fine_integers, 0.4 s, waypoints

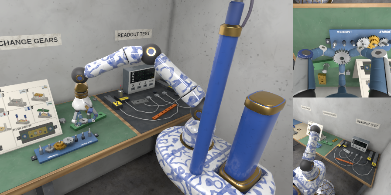R 461 389 110, 1 0 -100, 50 86 1, 38, tips 0 -28 132, 23 13 131, -23 13 131. Base. Camera -373 702 704, 68 -58 -45, -62 -78 7
46098,38875,11000,8140,30245,120,3777,0,-2761,13168,2333,1262,13126,-2321,1283,13135,0,0,0

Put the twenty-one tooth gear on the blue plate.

46148,39770,11076,8103,30349,86,2319,0,-1387,12401,432,233,11974,-492,195,11934,1,-4,1
